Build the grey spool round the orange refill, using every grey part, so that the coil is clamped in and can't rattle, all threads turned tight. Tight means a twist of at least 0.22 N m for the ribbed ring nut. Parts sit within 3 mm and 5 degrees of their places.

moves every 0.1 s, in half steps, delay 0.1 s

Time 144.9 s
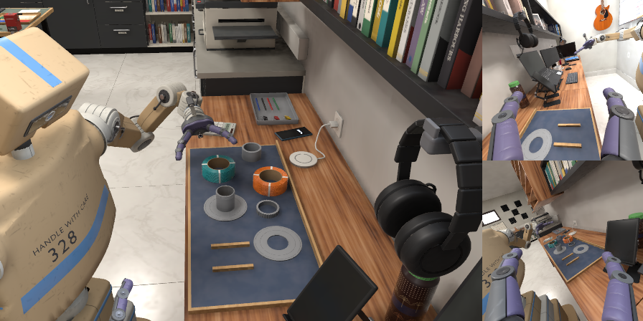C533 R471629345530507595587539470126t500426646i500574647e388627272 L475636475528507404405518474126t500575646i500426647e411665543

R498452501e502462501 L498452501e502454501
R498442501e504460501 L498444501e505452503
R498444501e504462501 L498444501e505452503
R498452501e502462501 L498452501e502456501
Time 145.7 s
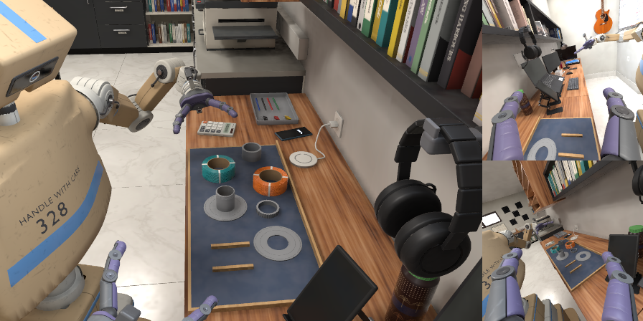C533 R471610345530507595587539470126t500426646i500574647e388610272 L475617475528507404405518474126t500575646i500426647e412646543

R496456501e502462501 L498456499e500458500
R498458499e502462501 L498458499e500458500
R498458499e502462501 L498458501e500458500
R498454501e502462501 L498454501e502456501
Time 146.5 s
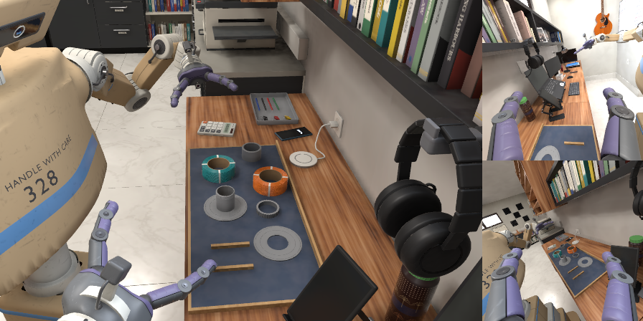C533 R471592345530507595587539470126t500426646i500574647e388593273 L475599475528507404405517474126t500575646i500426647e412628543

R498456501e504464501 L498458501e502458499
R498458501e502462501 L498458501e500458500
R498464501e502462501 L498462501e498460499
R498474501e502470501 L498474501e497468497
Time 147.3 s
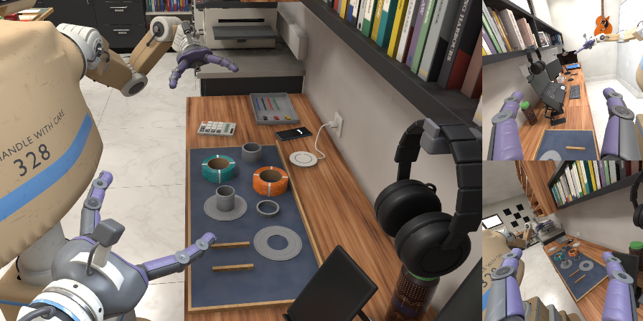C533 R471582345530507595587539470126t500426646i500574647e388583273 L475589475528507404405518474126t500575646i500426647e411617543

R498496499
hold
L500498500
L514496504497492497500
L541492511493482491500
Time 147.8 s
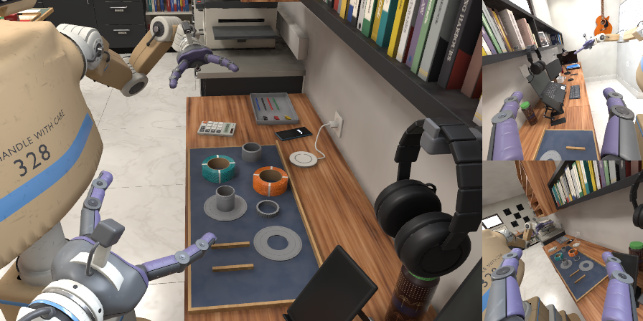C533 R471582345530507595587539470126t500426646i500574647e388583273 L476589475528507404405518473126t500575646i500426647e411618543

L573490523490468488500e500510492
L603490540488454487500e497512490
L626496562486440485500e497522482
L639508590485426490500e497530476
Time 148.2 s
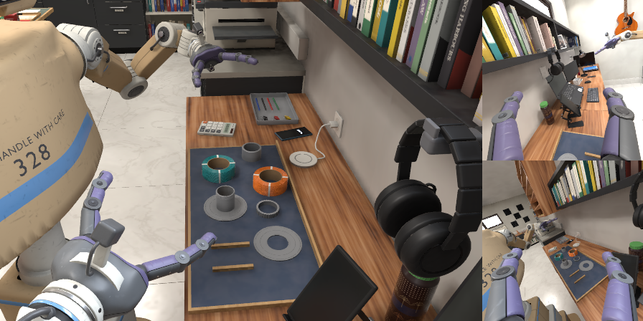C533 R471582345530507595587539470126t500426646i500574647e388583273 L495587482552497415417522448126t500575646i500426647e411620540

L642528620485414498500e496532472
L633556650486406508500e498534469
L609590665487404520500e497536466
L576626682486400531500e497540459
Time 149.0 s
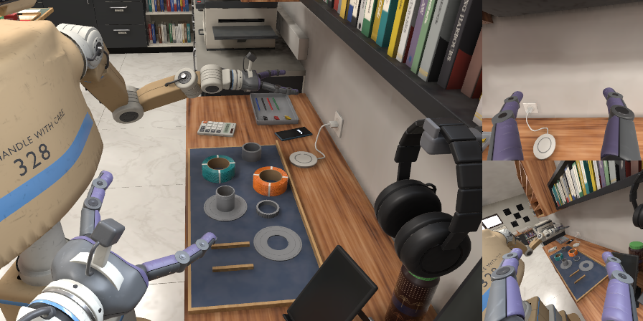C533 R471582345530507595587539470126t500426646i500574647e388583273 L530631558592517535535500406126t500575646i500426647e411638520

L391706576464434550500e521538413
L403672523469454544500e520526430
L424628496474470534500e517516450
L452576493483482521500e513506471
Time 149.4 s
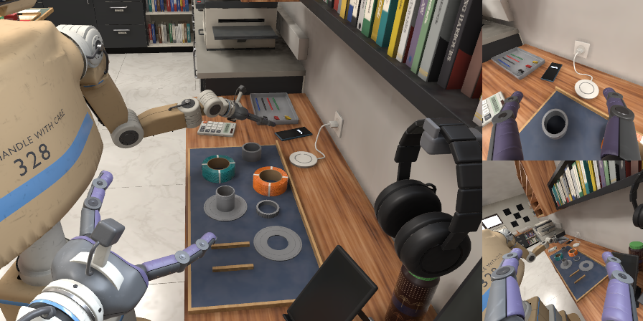C533 R471582345530507595587539470126t500426646i500574647e388583273 L508673573560555558570499429126t500575646i500426647e414644505

L481530497e509502489
L494506500
hold
hold
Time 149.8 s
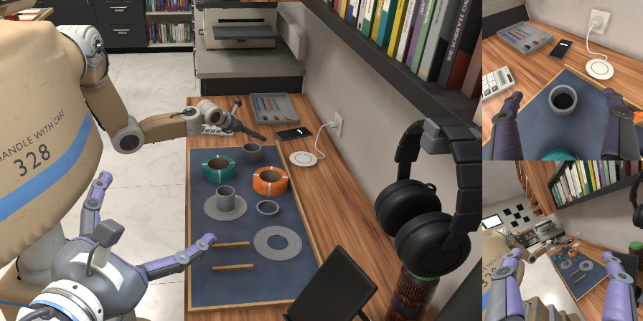C533 R471582345530507595587539470126t500426646i500574647e388583273 L504680573553561559574500433126t500575646i500426647e415644504

hold
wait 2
L498496501
hold
hold
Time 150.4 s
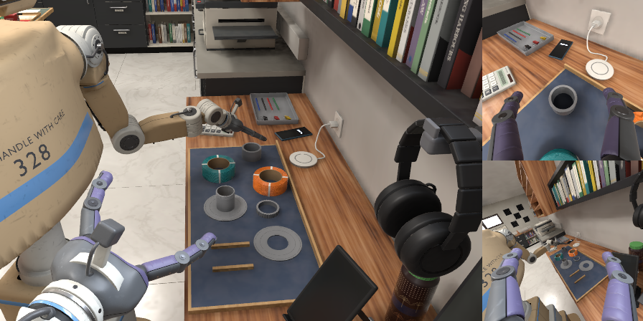C533 R471582345530507595587539470126t500426646i500574647e388583273 L504679573553561559574500433126t500575646i500426647e415644504

hold
L499518504t500488500i500512500
L504540507
L508562512i500508500
L511574516t500494501i500510502
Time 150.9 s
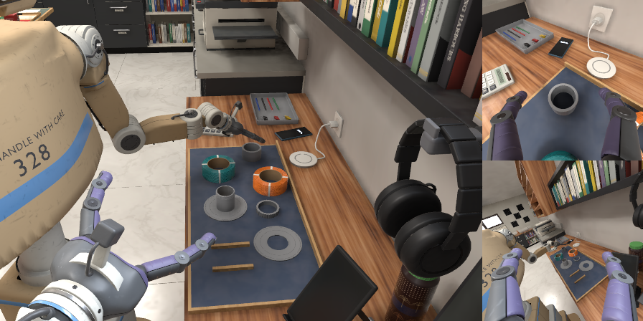C533 R471582345530507595587539470126t500426646i500574647e388583273 L505686574553561559574500433110t500564646i500437647e417644504

L511568516t500501500i500502500
L510552514t500501499
L507536510t500498500i500505500
L504524507500500500500t500483501i500526500
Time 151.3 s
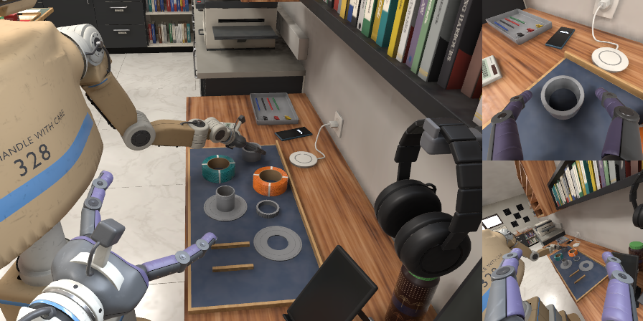C533 R471582345530507595587539470126t500426646i500574647e388583273 L507698577553561559574500433105t500563646i500441648e423642506

L502510506t500499500i500498499
Lt500504499
hold
hold
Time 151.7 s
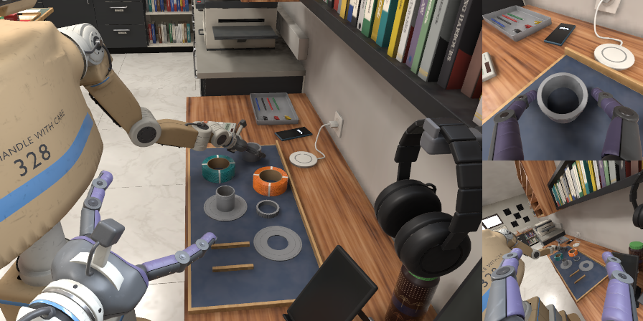C533 R471582345530507595587539470126t500426646i500574647e388583273 L508702578553561559574500433100t500559646i500443647e426640507

Lt500492500i500504500
Lt500489500i500505500
Lt500493500i500505500
Lt500499500i500505500
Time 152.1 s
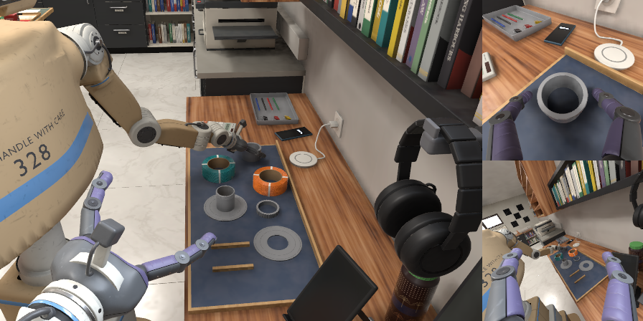C533 R471582345530507595587539470126t500426646i500574647e388583273 L508702578553561559574500433092t500552646i500444647e426640507

Lt500502500i500505500
Lt500501500i500505500
Lt500498500i500505500
Lt500496500i500505500
Lt500496500i500505500
Lt500497500i500505500
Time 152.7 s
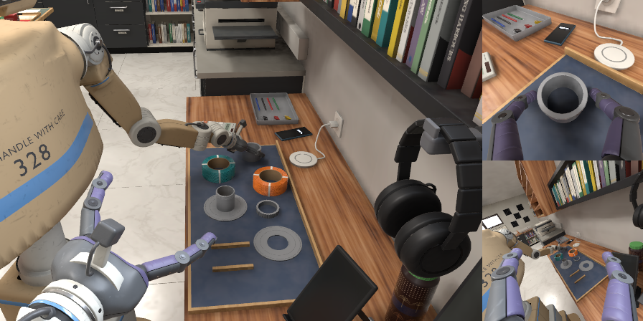C533 R471582345530507595587539470126t500426646i500574647e388583273 L508702578553561559574500433080t500550646i500453647e426640507

Lt500497500i500505500
Lt500497500i500505500
Lt500497500i500505500
Lt500502500i500505500
Lt500501500i500502500
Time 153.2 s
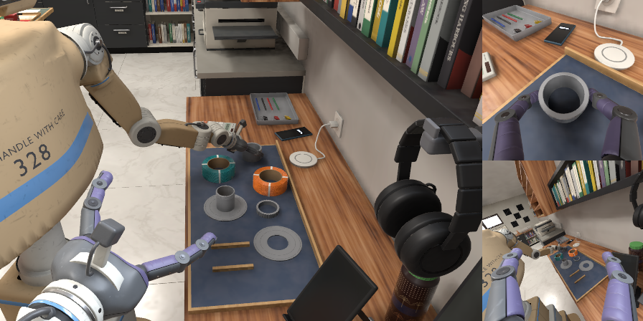C533 R471582345530507595587539470126t500426646i500574647e388583273 L508702578553561559574500433072t500547646i500459647e426640507

Lt500490499i500514498
Lt500479498i500528494
Lt500473496i500536490
L498494501t500475496
L498476499t500472495i500538488
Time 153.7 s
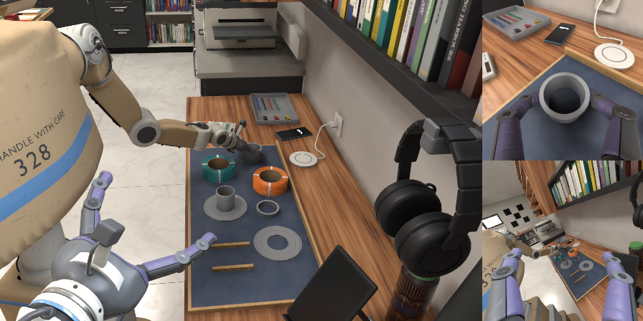C533 R471582345530507595587539470126t500426646i500574647e388583273 L508702578553561559574500433067t500545646i500461646e426640507

L498456499
L496434499t500473495e475506501
L495418495e471508502
L489428468500506500500
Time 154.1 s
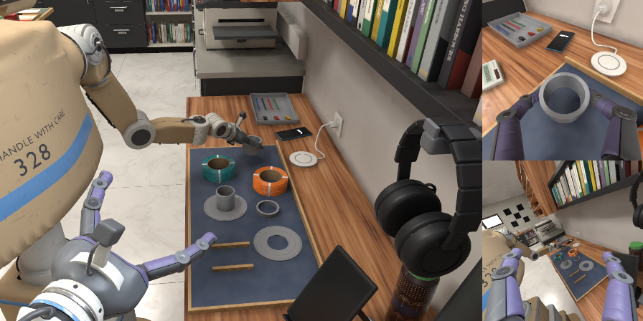C533 R471582345530507595587539470126t500426646i500574647e388583273 L508689577553561559574500433067t500545646i500461646e420642506

L480450437500514500500
L475472418500518500500
L472490408500520500500
L469498405500520500500e435514460
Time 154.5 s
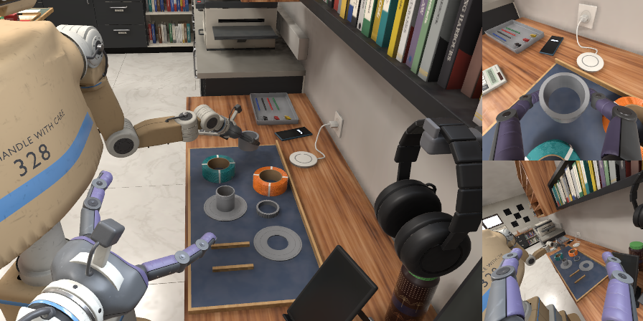C533 R471582345530507595587539470126t500426646i500574647e388583273 L503682560559561552566500425067t500545646i500461646e408647499

L469498403500520500500e435508462
L471500404499520498500e439504461
L471500404499520498500e441500460
L469498405500520500500e444498462
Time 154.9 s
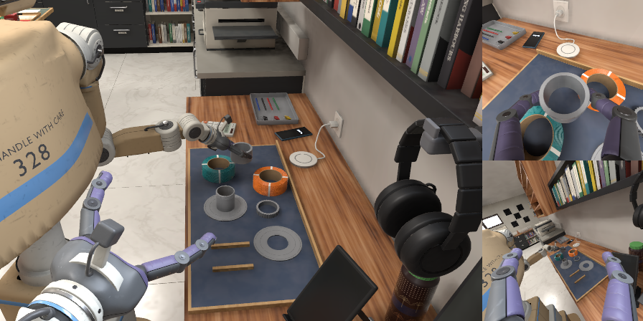C533 R471582345530507595587539470126t500426646i500574647e388583273 L497682542566561544556500417067t500545646i500461646e397648492

L469498405500520500500e446494461
L470500407500520500500e450492462
L472500406499520498500e452488462
L473498412499518498500e456486462
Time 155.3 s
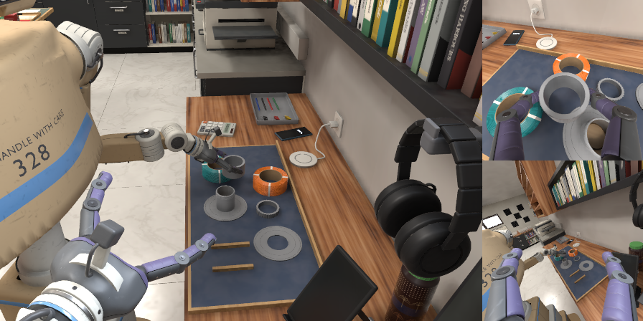C533 R471582345530507595587539470126t500426646i500574647e388583273 L490682518572561533541500409067t500545646i500461646e382646482

L473498418500518500500
L478500436500514500500
L486498456498510501500e479492493
L492498477e490498507
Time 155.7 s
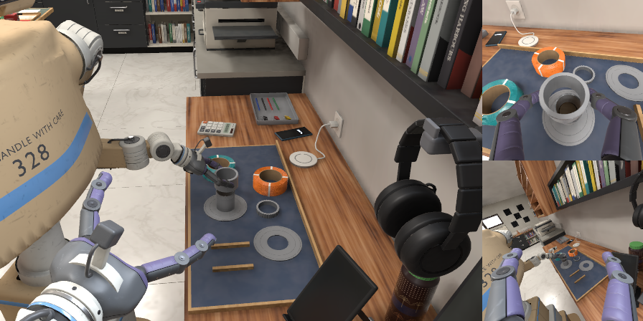C533 R471582345530507595587539470126t500426646i500574647e388583273 L486682503575561525532500405067t500545646i500461646e375643476

hold
hold
hold
L500510506
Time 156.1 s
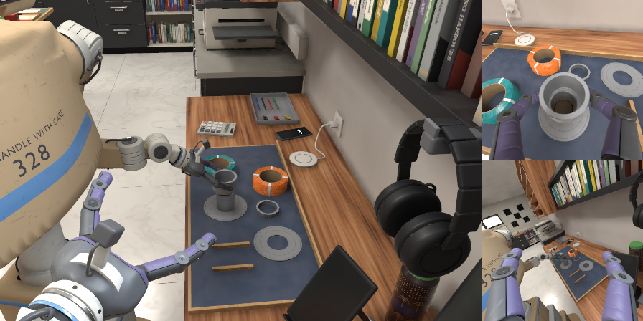C533 R471582345530507595587539470126t500426646i500574647e388583273 L485682502575561525531500405067t500545646i500461646e375643477

L500520508
L500518508
L501512504
L499512502
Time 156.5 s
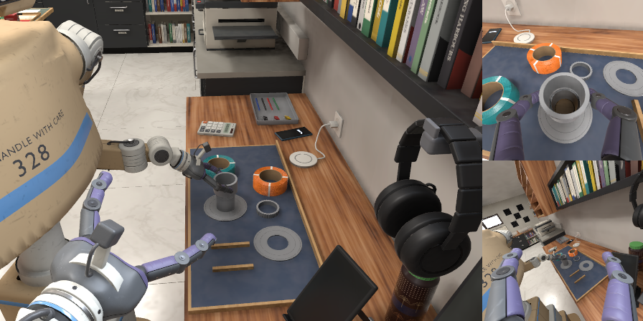C533 R471582345530507595587539470126t500426646i500574647e388583273 L486686503575561525531500405067t500545646i500461646e375643478

L498516501
L499524502
L499534502
L497538503
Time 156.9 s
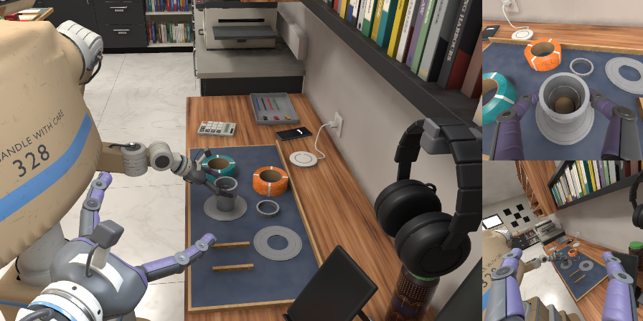C533 R471582345530507595587539470126t500426646i500574647e388583273 L486691503575561525531500405067t500545646i500461646e376644479

L496538501
L498536501
L499530502
L499522502
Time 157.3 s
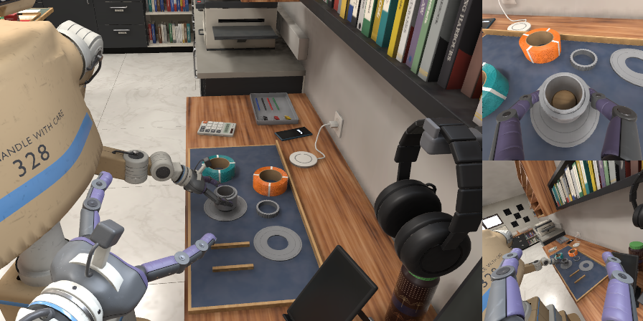C533 R471582345530507595587539470126t500426646i500574647e388583273 L486699503575561525531500405067t500545646i500461646e377644479

L499512502
L498506501
hold
L498502501500500500500
hold
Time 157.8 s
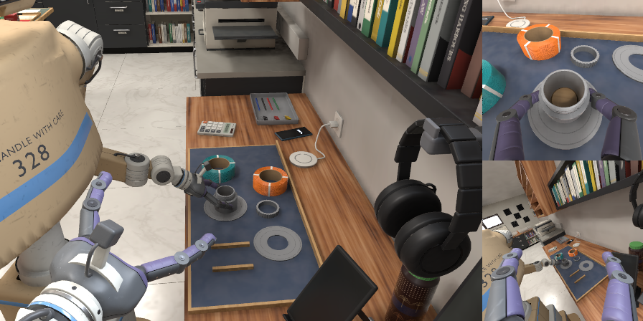C533 R471582345530507595587539470126t500426646i500574647e388583273 L486701503575561525531500405067t500545646i500461646e378644479

hold
L499500502t500480497i500530493
Lt500493500i500510499
L498498501t500501500i500499500
L496494501t500503500i500497500
L489476499t500505500i500496500
L487456499t500516500i500481500
L499442511t500525500i500470500
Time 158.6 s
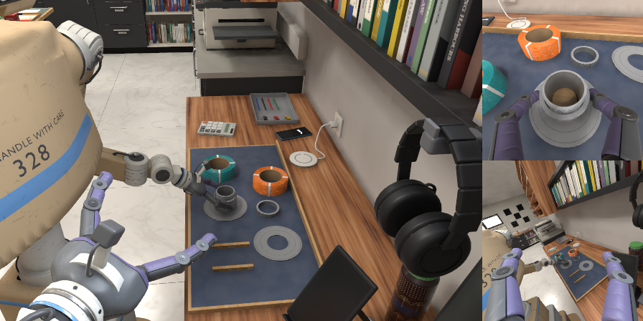C533 R471582345530507595587539470126t500426646i500574647e388583273 L484698502575561525531500405076t500550646i500457646e375643479

L520438528t500522500i500474500
L550460546t500511500i500483499
L573486560499500502500t500504500
L584498568i500498500
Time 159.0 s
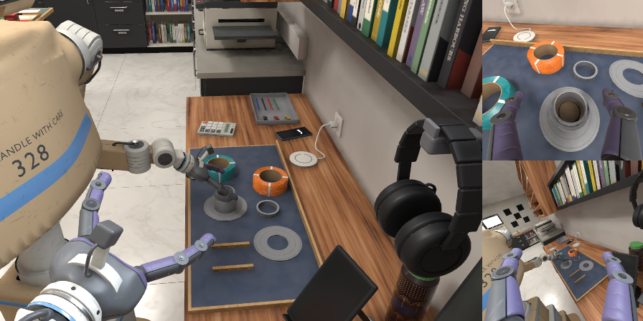C533 R471582345530507595587539470126t500426646i500574647e388583273 L492688509575561525531500405126t500574646i500427646e384646485

L583498566
L580498565
L575498560499500502500e584496547
L559496548
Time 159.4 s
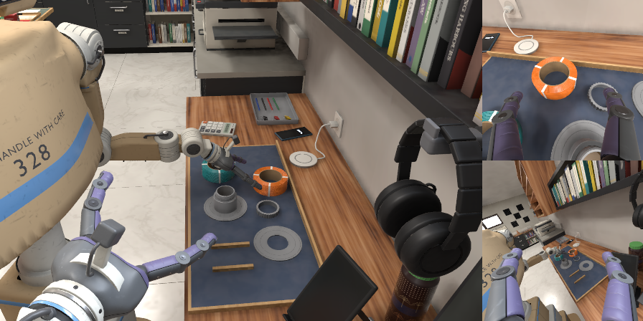C533 R471582345530507595587539470126t500426646i500574647e388583273 L510689523574562525531500405126t500575646i500426647e403647496

L538496533
L519496517
hold
L498498501
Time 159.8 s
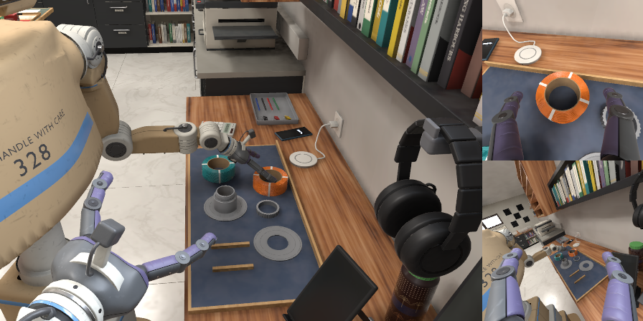C533 R471582345530507595587539470126t500426646i500574647e388583273 L518688529574563524531500405126t500575646i500426647e409646498

hold
hold
hold
L506518507
L513536509
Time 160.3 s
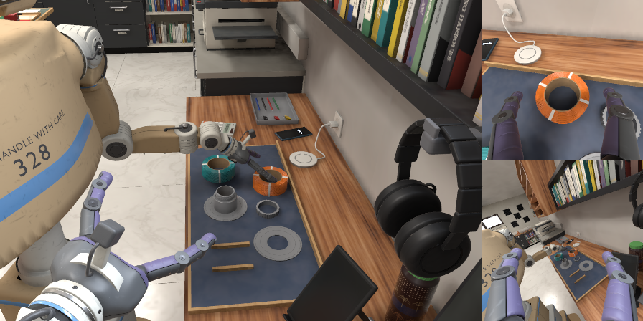C533 R471582345530507595587539470126t500426646i500574647e388583273 L519690529574563524531500405126t500575646i500426647e410646498

L517544508
L515544508
L510536507
L507524504
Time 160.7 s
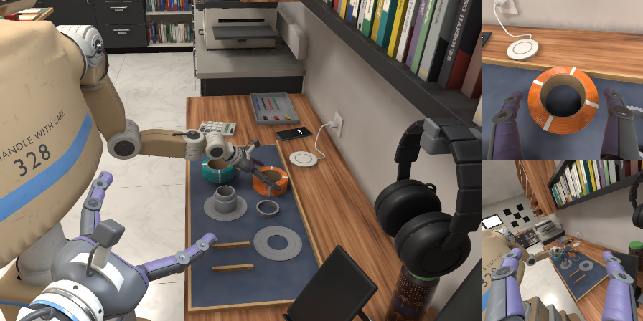C533 R471582345530507595587539470126t500426646i500574647e388583273 L522700531574563524531500405126t500575646i500426647e416645499

L502510501
hold
L498498501
hold
Lt500494500i500505500
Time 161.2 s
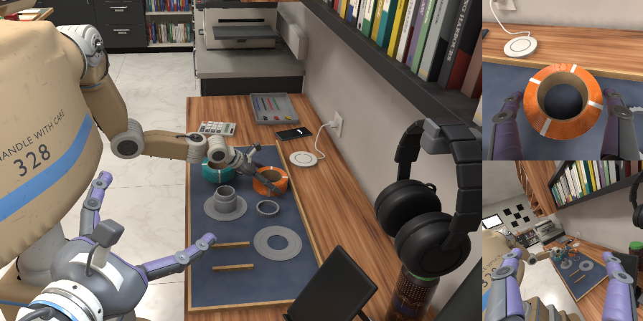C533 R471582345530507595587539470126t500426646i500574647e388583273 L523701531574563524531500405126t500575646i500426647e417645499

hold
Li500505500
Lt500497500i500504500
Lt500497500i500504500
Lt500497500i500504500
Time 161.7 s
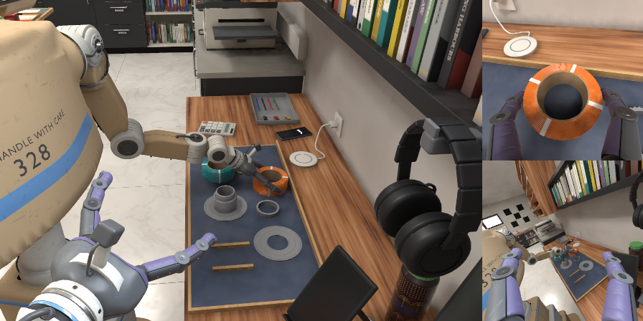C533 R471582345530507595587539470126t500426646i500574647e388583273 L523701531574563524531500405117t500567646i500434647e417645499

Lt500497500i500504500
Lt500497500i500499500
Lt500491502i500516503
Lt500480503i500534502
L499494502t500470502i500549498
L498478501500502500500t500470502
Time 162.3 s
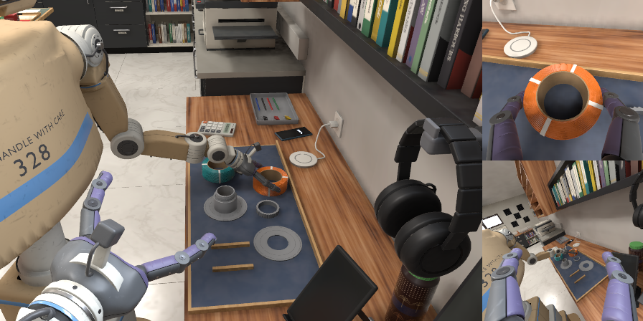C533 R471582345530507595587539470126t500426646i500574647e388583273 L523701531574563524531500405111t500564647i500437647e417645499

L498454501t500468501i500548497
L496430501
L491414496e483502507
L469426478e464506498
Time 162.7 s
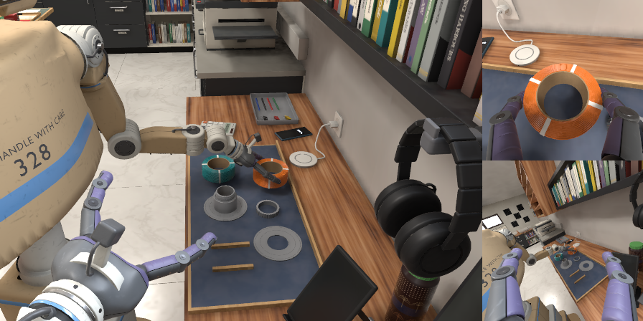C533 R471582345530507595587539470126t500426646i500574647e388583273 L522688530574563524531500405110t500563647i500437647e413646499

L444448457e441510481
L426472444e425510471
L421488439
L418496436
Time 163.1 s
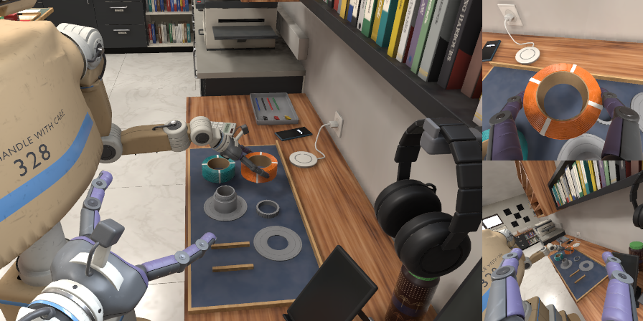C533 R471582345530507595587539470126t500426646i500574647e388583273 L508681519574563524531500405110t500563647i500437647e397647494

L418498438
L421498441
L424498443
L440498457
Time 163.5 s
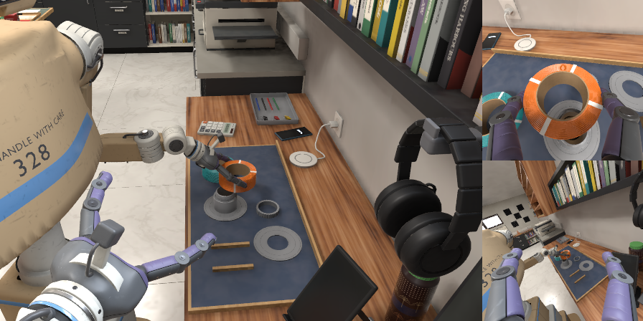C533 R471582345530507595587539470126t500426646i500574647e388583273 L493681508574563524530500405110t500563647i500437647e384646487

L459498472
L479500485
hold
hold
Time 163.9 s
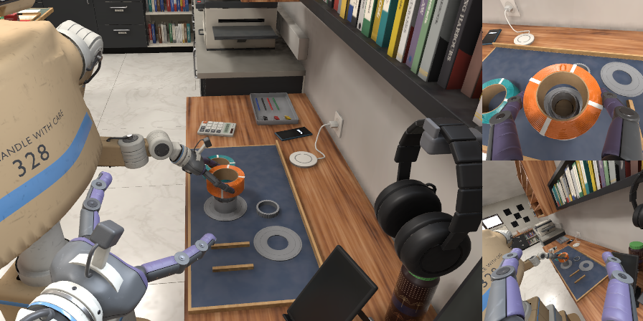C533 R471582345530507595587539470126t500426646i500574647e388583273 L485681502574563524531500405110t500563647i500437647e375643480

hold
L496512501
L496528501
L497530503
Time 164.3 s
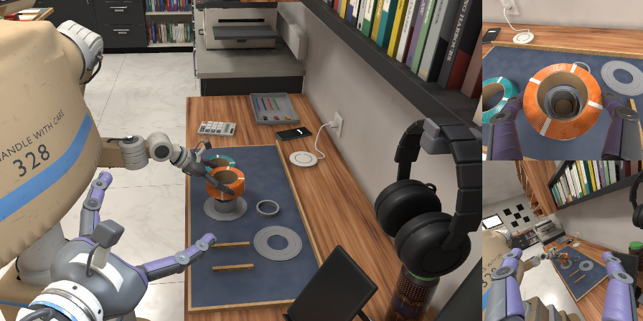C533 R471582345530507595587539470126t500426646i500574647e388583273 L485684502574563524531500405110t500563647i500437647e375643480

L499526502
L498520501
L498514501
L498512501e502502508
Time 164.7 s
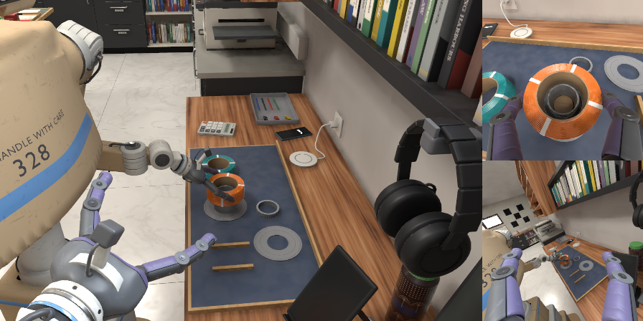C533 R471582345530507595587539470126t500426646i500574647e388583273 L485690502574563524531500405110t500563647i500437647e376644480

L497514503
L497524503
L499530502
L498532501
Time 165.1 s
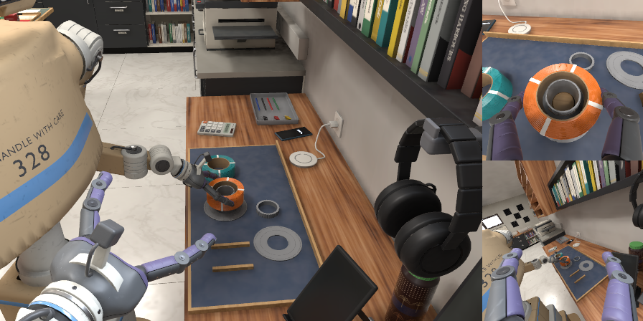C533 R471582345530507595587539470126t500426646i500574647e388583273 L485695502574563524531500405110t500563647i500437647e376644482

L498528501
L498520501
L499512502
hold
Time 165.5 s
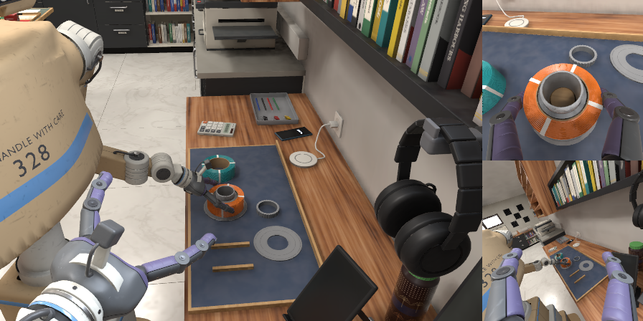C533 R471582345530507595587539470126t500426646i500574647e388583273 L485700502574563524531500405110t500563647i500437647e377644482

L497500503
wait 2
Lt500478501i500540501
Lt500485502i500527502
Lt500495503i500510504
Lt500508501i500493501
Lt500507500i500493500
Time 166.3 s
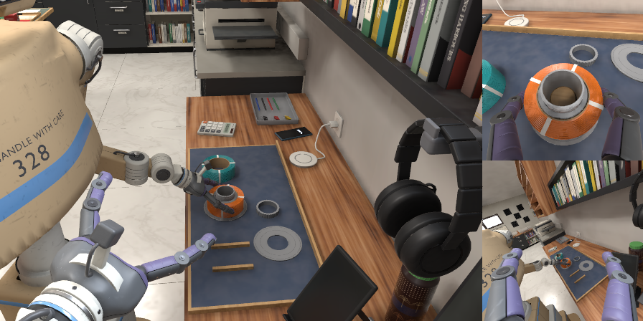C533 R471582345530507595587539470126t500426646i500574647e388583273 L485700502574563524531500405115t500567647i500436648e377644482

Li500490498
Lt500504499
Li500496499
hold
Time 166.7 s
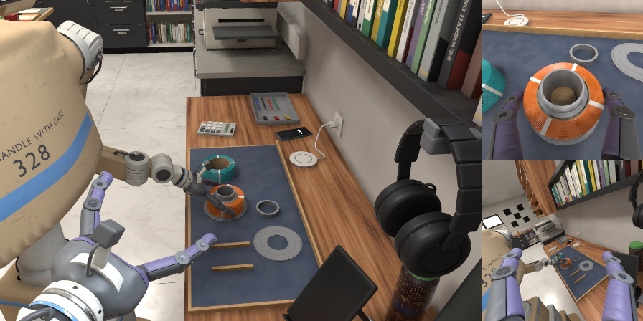C533 R471582345530507595587539470126t500426646i500574647e388583273 L485701502574563524531500405126t500574646i500427647e377644482

Le502500520
L501498502e503498555
Le509496576
Le515494583
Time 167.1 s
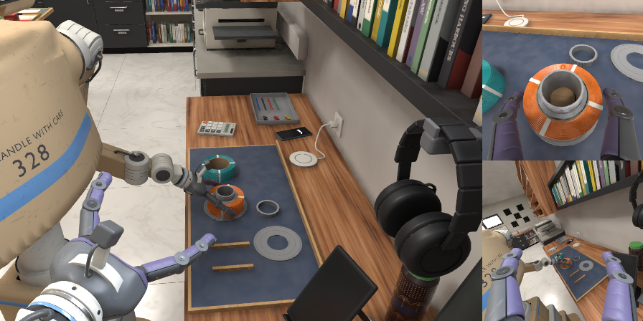C533 R471582345530507595587539470126t500426646i500574647e388583273 L485700502574563524531500405126t500575646i500426647e378644492

Le523492583
L498500501e530490579
Le538486575
Le544484569
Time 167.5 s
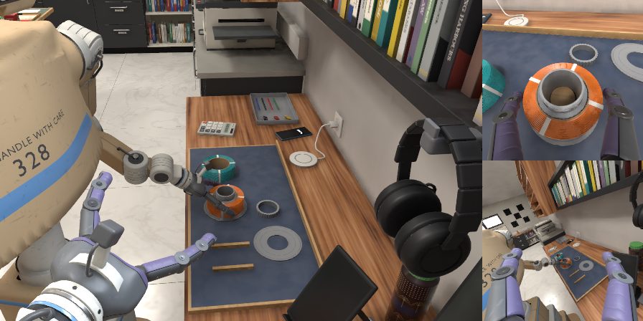C533 R471582345530507595587539470126t500426646i500574647e388583273 L485701502574563524531500405126t500575646i500426647e384642509

Le549482563
Le554480558
L499494502t500494500i500506500e551480550
L492478500t500488500i500512500e528484534
